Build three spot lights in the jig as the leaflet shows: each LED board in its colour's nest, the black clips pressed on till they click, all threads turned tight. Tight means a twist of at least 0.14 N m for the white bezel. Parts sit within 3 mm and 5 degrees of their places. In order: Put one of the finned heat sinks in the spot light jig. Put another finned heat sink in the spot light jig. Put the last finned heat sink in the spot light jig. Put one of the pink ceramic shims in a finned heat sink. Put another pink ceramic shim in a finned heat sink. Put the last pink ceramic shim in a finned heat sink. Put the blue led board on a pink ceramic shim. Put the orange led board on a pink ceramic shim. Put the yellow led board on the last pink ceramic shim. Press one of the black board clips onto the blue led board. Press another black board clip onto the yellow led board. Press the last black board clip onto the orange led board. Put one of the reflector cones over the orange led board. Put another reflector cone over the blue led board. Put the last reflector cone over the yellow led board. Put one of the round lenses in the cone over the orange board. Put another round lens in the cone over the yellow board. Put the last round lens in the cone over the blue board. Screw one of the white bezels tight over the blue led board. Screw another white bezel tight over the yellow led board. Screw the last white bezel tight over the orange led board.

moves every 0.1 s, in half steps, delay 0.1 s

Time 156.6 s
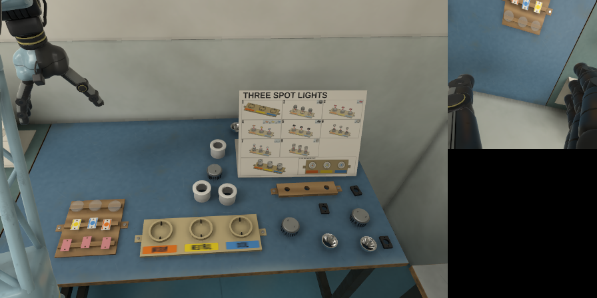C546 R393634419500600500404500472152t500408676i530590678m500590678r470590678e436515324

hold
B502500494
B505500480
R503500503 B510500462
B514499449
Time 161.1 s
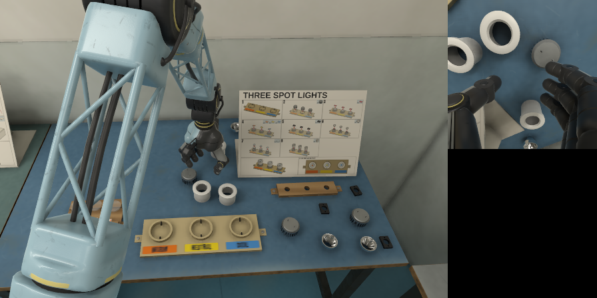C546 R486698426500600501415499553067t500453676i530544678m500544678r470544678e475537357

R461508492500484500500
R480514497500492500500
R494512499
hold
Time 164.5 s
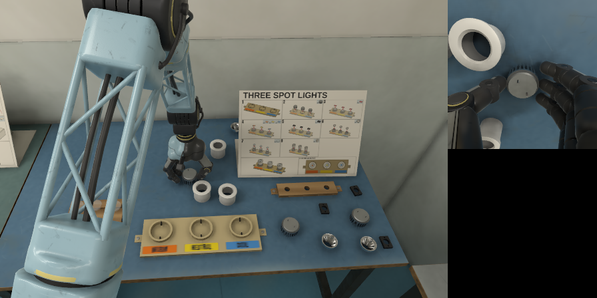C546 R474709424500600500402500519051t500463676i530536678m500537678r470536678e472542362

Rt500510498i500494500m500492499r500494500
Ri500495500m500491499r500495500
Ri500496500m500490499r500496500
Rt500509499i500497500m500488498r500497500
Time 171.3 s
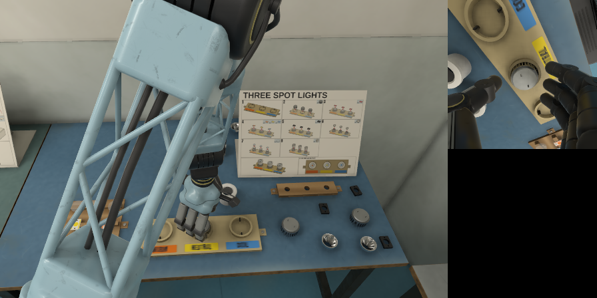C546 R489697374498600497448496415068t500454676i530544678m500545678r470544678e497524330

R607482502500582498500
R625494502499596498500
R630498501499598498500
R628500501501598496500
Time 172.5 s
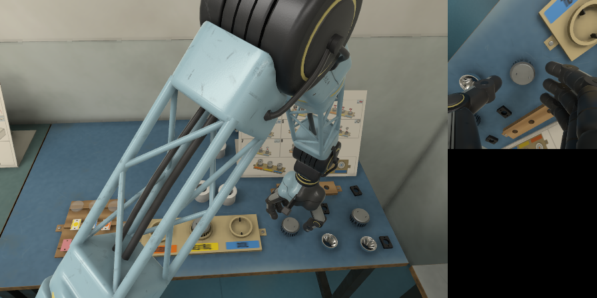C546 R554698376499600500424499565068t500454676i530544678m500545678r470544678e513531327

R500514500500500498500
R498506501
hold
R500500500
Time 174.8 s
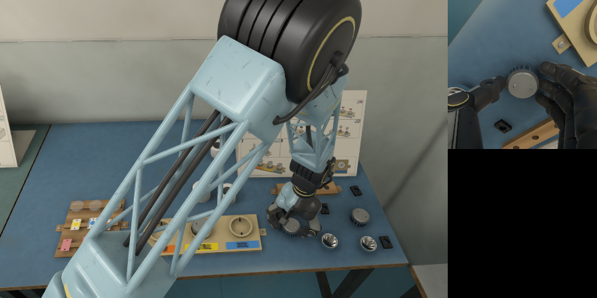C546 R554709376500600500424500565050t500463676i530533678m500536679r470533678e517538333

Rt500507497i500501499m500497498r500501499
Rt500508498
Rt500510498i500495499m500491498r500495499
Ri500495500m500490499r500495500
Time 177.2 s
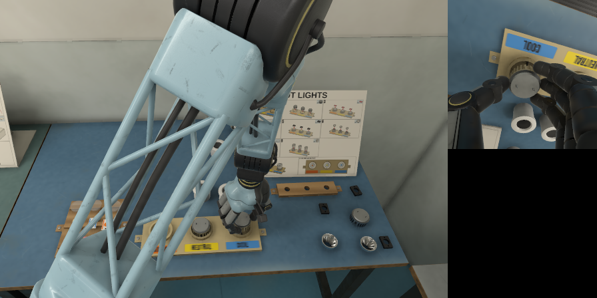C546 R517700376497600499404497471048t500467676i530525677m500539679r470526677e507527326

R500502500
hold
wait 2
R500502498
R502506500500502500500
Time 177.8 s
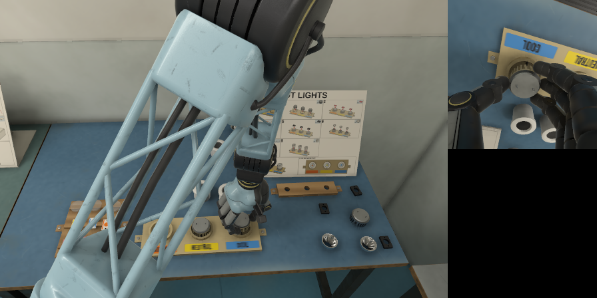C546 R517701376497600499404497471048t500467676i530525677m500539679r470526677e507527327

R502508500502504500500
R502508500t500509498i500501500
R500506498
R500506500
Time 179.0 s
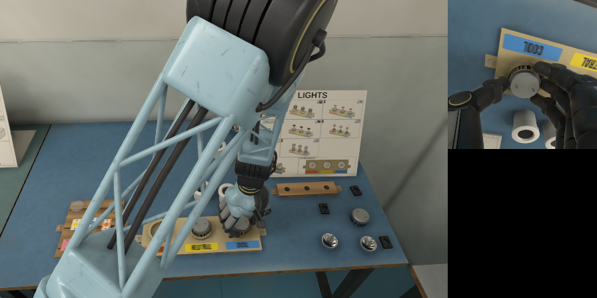C546 R517706376497600500404497473048t500467676i530526677m500539679r470526677e509531330

R500500500
hold
R500500500
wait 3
Rt500507499m500488498
Rt500502499m500496499
R500500500500502500500t500499500m500501500
Ri500501500r500501500
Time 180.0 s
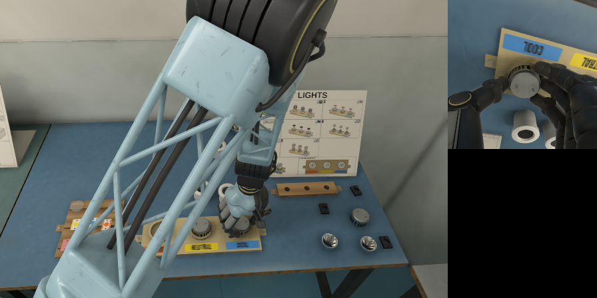C546 R517706376497600500404497473049t500466676i530526677m500539679r470525677e509531330

Rt500499500i500502500m500501500r500502500
Rt500499500
Rt500497500i500504500m500503500r500504500
Rt500493500i500510501m500506500r500509501
Rt500490500i500513501m500508499r500514501
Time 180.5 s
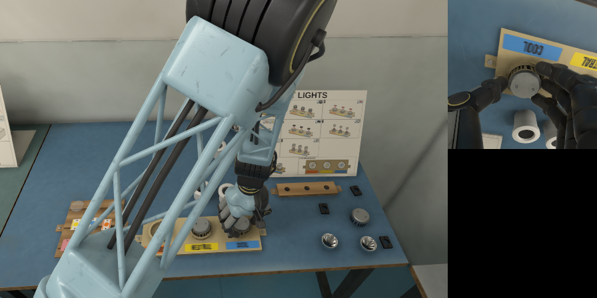C546 R517706376497600500404497474054t500464676i530529677m500542679r470529677e509531330

Rt500491500i500512501m500506499r500513501
Ri500508500m500502499r500509500
Rm500499500
Rt500498500i500503500r500503500
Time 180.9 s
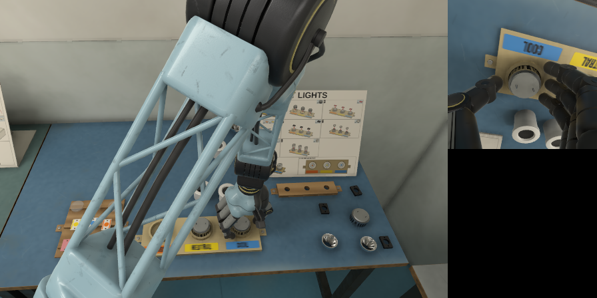C546 R517706376497600500404497474069t500455676i530542678m500548678r470542678e509531330

R500490500t500498500
R500480500500498500500m500498500
R500472500m500498500
R502468500500500500500
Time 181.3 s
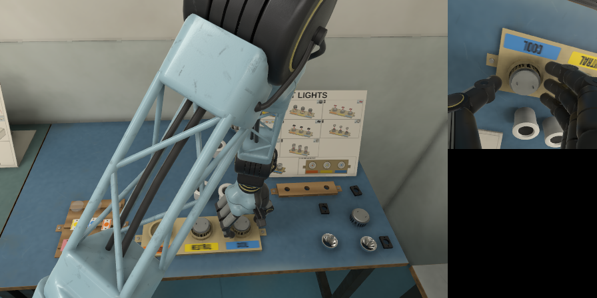C546 R517704376497600500404497473069t500454676i530544678m500546678r470544678e509530329

R516458502498508500500
R534452502498522500500
R571462505498548500500
R603482507498574500500
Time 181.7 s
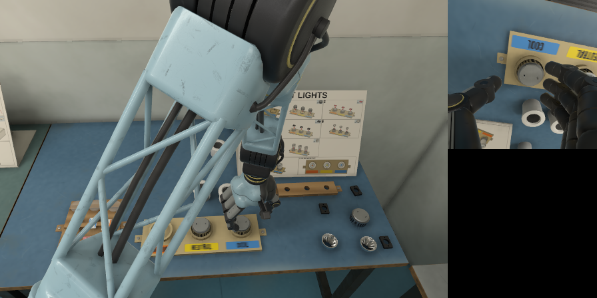C546 R522695376497600500401498484068t500453676i530544678m500545678r470544678e507525323

R625494511498588500500
R627498511498592500500
R625498511499592498500
R625500513499590498500
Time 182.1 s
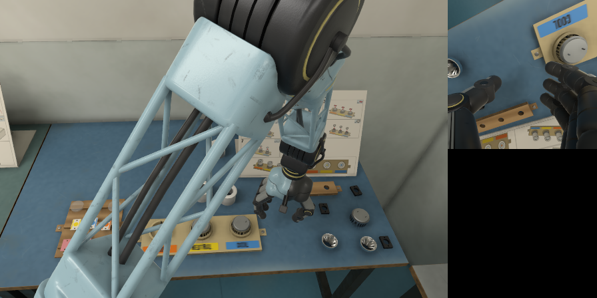C546 R547694378497600500411498545068t500453676i530544678m500545678r470544678e512528323

R625500513499590498500
R625500511499590498500
R625500511499590496500
R625500511499590496500
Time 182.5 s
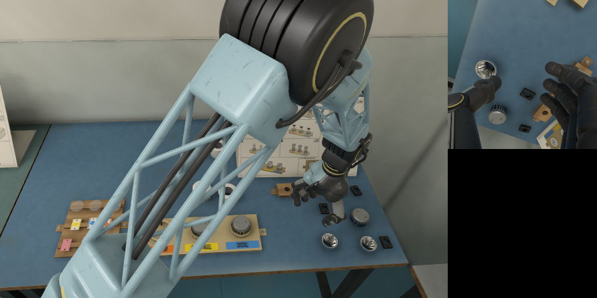C546 R573694381498600500457499590068t500453676i530544678m500545678r470544678e517536329

R625502511500590498500
R623504510500588498500
R612510507500580498500
R591516508501568496500
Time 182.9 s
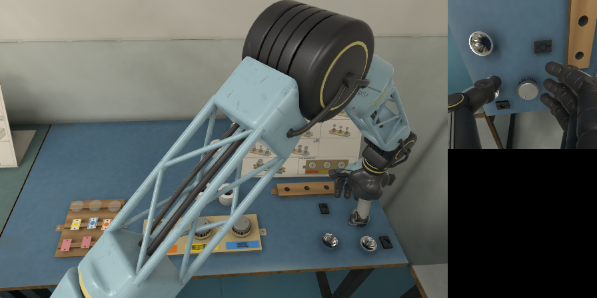C546 R599694383499600500519500598068t500453676i530544678m500545678r470544678e524548336

R558524506501542496500
R528530503500516498500
R508526500e505520514
R500516498e498508510
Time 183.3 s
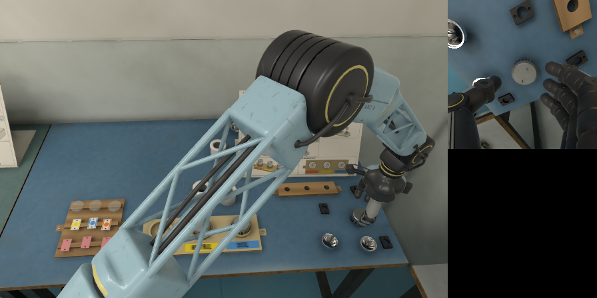C546 R610699384499600500544500590068t500453676i530544678m500545678r470544678e529558340

Re497502503
hold
hold
hold
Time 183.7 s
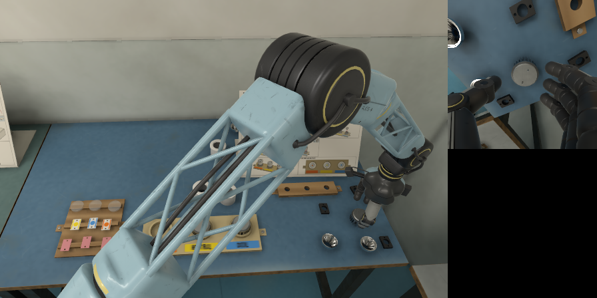C546 R610701384500600500543500590068t500453676i530544678m500545678r470544678e529560342

R497510503
R497520505
R497532503
R500534502
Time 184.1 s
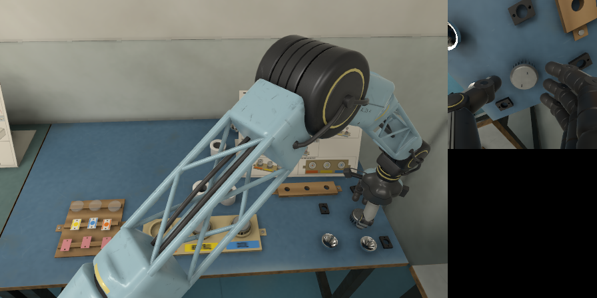C546 R609703385500600500543500590068t500453676i530544678m500545678r470544678e530561342

R500532498
R500522500
R500510500
hold
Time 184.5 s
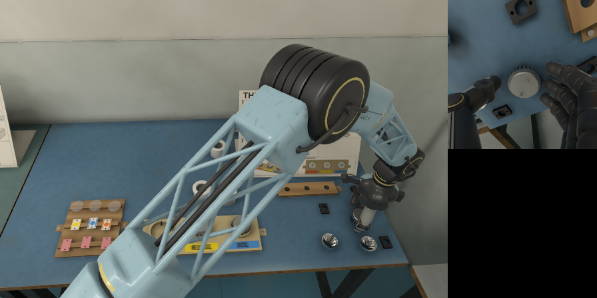C546 R609709385500600500543500590068t500453676i530544678m500545678r470544678e531564343

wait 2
Rt500503500i500497500m500496500r500496500
Rt500507500i500493500m500493500r500493500
Rt500510500i500490500m500490500r500490500
Rt500512500i500489500m500489500r500489500
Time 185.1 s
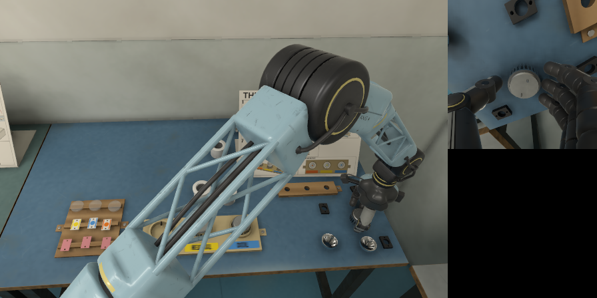C546 R609709385500600500543500590061t500457676i530540678m500541678r470540678e531565343

Rt500501500i500501500m500499499r500499500
Rt500502499i500502500m500500499r500501499
Rt500505498i500501499m500497498r500500499
Rt500509497i500497499m500495499r500497499
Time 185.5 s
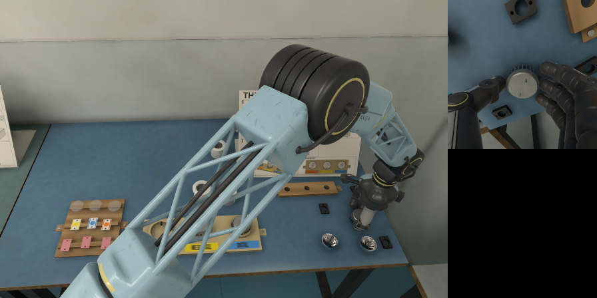C546 R609709385500600500543500590052t500462676i530537678m500538678r470535678e531565343

Rt500508498
Rt500510498i500495499m500492499r500495499
Ri500495500m500491499
Rm500490499r500496500
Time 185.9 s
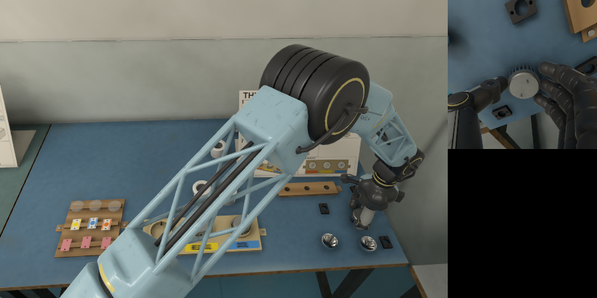C546 R609709385500600500543500590049t500465675i530532677m500538678r470531677e531565343

Rt500508499i500497500m500488498r500497500
R500492500t500508499i500498500
R500482500i500498500m500487498r500498500
R498460500t500509498i500498500r500498500
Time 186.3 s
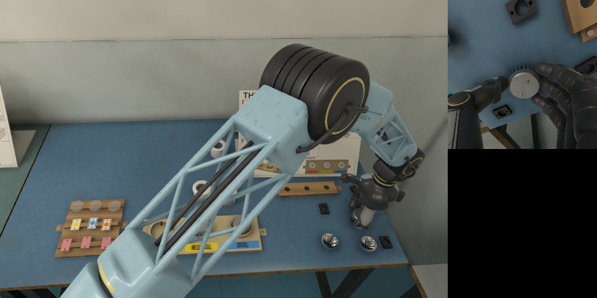C546 R609708385500600500543500590049t500466675i530529677m500538678r470528677e531564343

R496436499
R472424497500496500500
R430428493500490500500t500510498i500499500m500486497r500499500
R391448491500484500500
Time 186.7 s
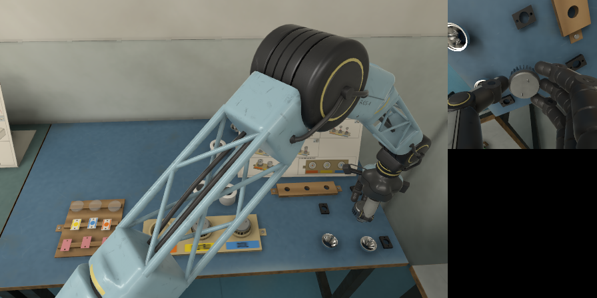C546 R605696384500600500542500591049t500466675i530527677m500538679r470526677e527556341

R371472488500480500500
R365494489500478502500
R363500488500478502500
R361500488500478502500
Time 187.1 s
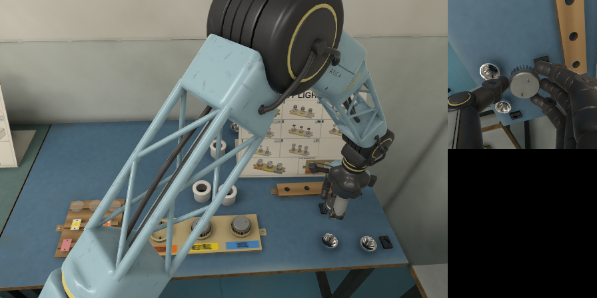C546 R579691382500600501528499596048t500467675i530527677m500539679r470526677e514540337

R361498488500478502500
R363498486498480501500
R365498487500480502500
R363500488500478502500
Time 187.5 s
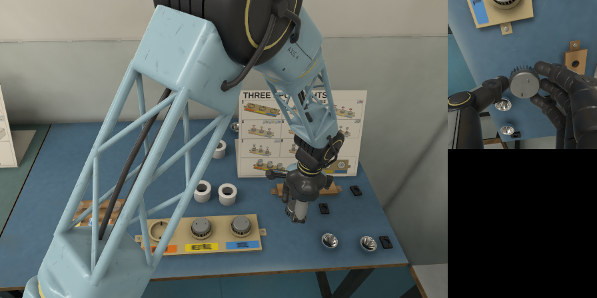C546 R551691379500600501514499599048t500467675i530527677m500539679r470526677e501529334

R363500486500478502500
R363500488500478502500
R363498488500480500500
R365498489500480500500
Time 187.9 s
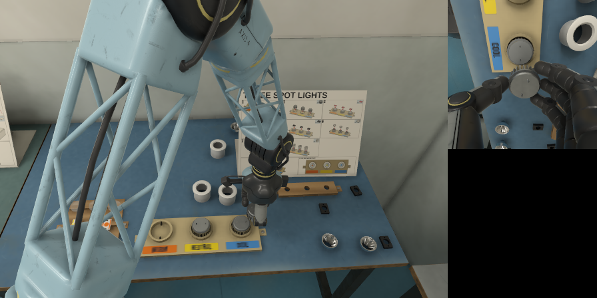C546 R523691377500600502498498600048t500467675i530527677m500539679r470526677e489521332

R363500488500478502500
R363500486500478502500
R363500486500478502500
R363500488501480502500
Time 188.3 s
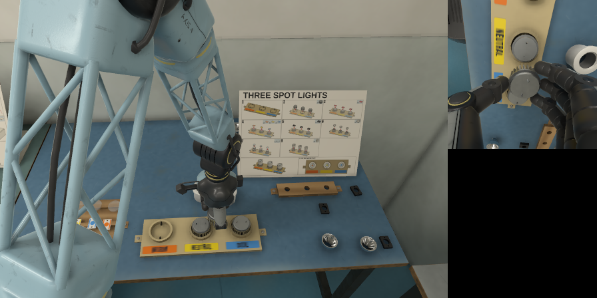C546 R494691374500600502483498598048t500467675i530527677m500539679r470526677e475517331

R363500488501480502500
R371504486500480500500
R386510488500482500500
R411522492500486502500
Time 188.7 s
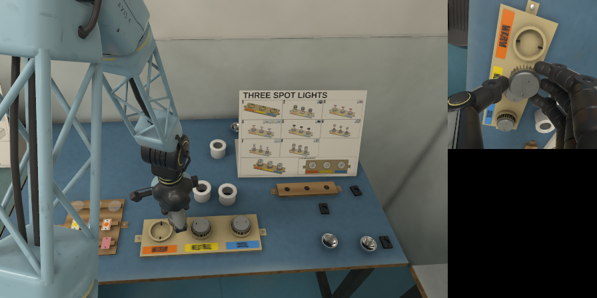C546 R467692371500600502469498595048t500467675i530527677m500539679r470526677e460514331

R443532496500492502500
R470536497500496502500t500509498i500499500m500485497
R488532499
R499522498
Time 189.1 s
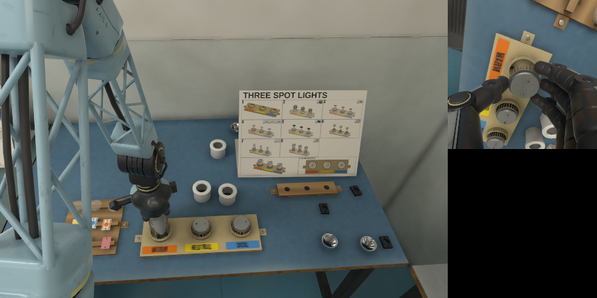C546 R456698370499600502463498593048t500467675i530526677m500538679r470526677e453517337

R502514500
R500508500
hold
hold
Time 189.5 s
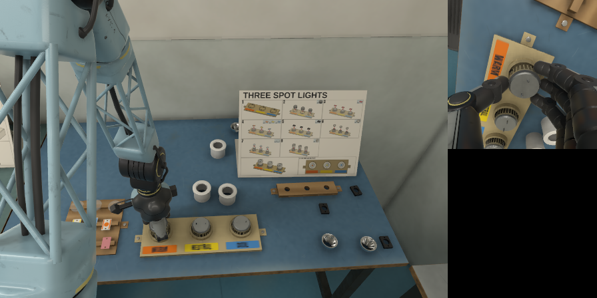C546 R456701370499600502464498593048t500466675i530526677m500538679r470526677e455520341

hold
R500502500
R502506499502502500500
R502508499502504500500
R502508499
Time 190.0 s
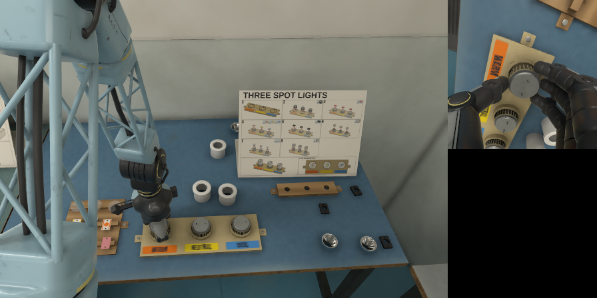C546 R457702370499600503464497593048t500466675i530526677m500538679r470526677e455520341

R500506498
R500506500
R500506500
R500508500
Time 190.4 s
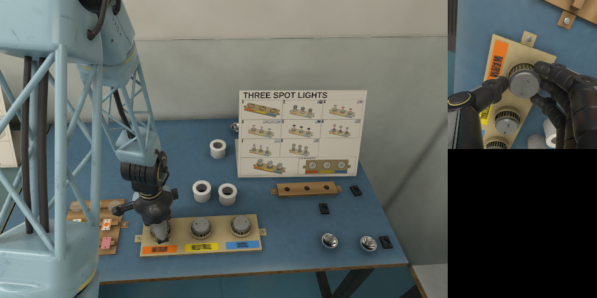C546 R457704370499600503465497594048t500466675i530526677m500538679r470526677e456521343

R500510500
R500510500
R500510500
R500510500
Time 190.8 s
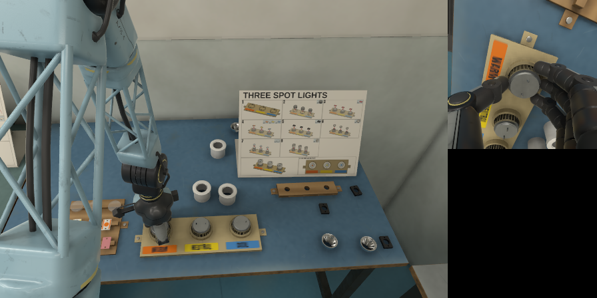C546 R457706370499600503465497594048t500466675i530526677m500538679r470526677e456523345

R500508500
R500500500m500484497r500499500
hold
R500500500
hold
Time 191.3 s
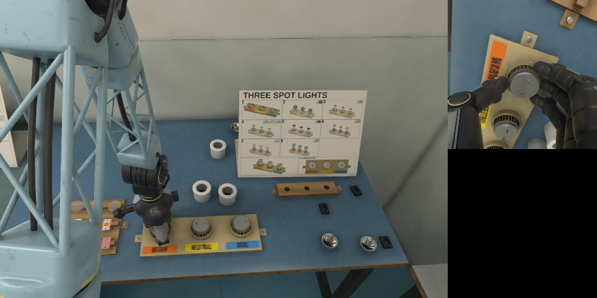C546 R457706370499600503465497594048t500466675i530526677m500538679r470525677e457524346

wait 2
R500500498t500507499m500487498
Rt500503499m500495499
Rt500499500m500501500r500501500
Ri500501500
Rt500499500i500502500r500502500
Rt500499500m500501500
Rt500497500i500503500m500502500r500503500
Rt500492500i500509501m500506500r500509501
Rt500490500i500514501m500508499r500514501
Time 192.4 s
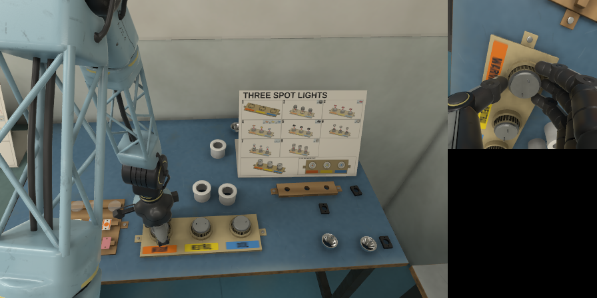C546 R457706370499600503465497594054t500464676i530528677m500542679r470528677e457524345

Ri500515501m500506499r500514501
Ri500509500m500502499
Ri500504500m500499500
R500498500m500498500
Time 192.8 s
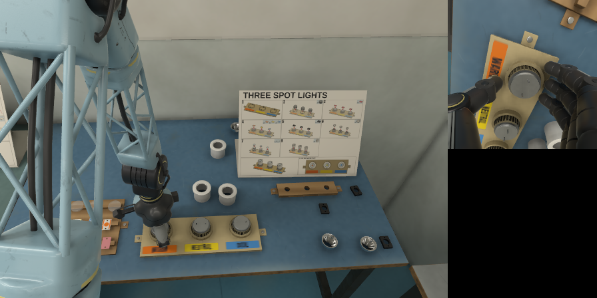C546 R457706370499600503465497594069t500455675i530543678m500548678r470542678e457524345

R500490500498500500500m500497500
R500480500m500497500
R500472502497500497500
R500470502495500497500
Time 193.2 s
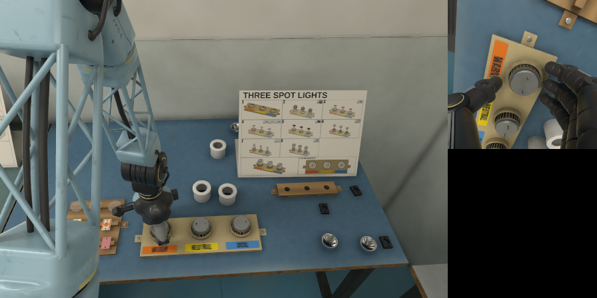C546 R457704370499600502465498594067t500455675i530543678m500545678r470543678e456522344

R500480502
hold
R502500500
hold
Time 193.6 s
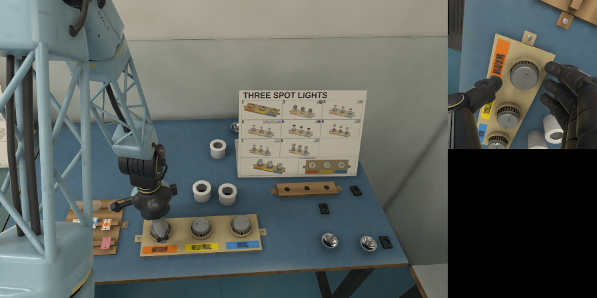C546 R457701370500600500465500594066t500455675i530543678m500544678r470543678e452519340

Ri500501501r500501500
Rt500492503i500513502m500506502r500513502
Rt500477505i500538501m500521504r500538501
Rt500463503i500556494m500531503r500556494
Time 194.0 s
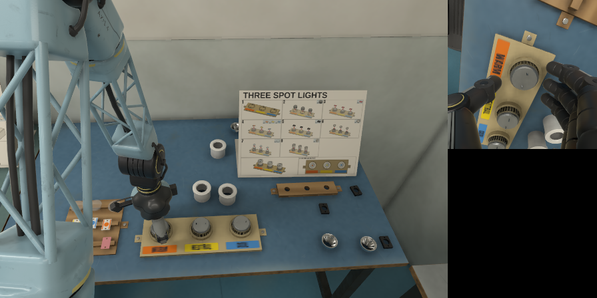C546 R457701370500600500465500594073t500451677i530550679m500547679r470550679e452519340

Rt500460498i500559484m500539498r500559484
Rt500474497i500546478r500546478
Rt500487497i500525484r500525485
Rt500493497i500513490r500513490
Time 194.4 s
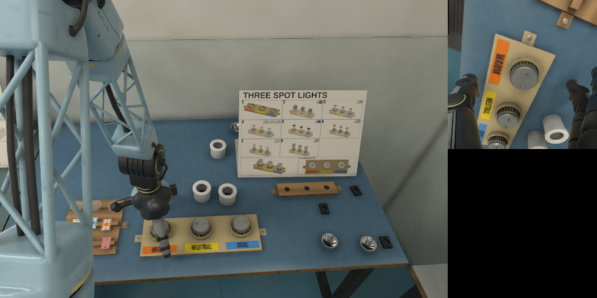C546 R457701370500600500465500594152t500412678i530616664m500588679r470616664e452519340

Rt500496498
R498498500t500499499m500499500
R488496497500494500500t500504500m500495500
R476492496500486500500t500508500m500492500
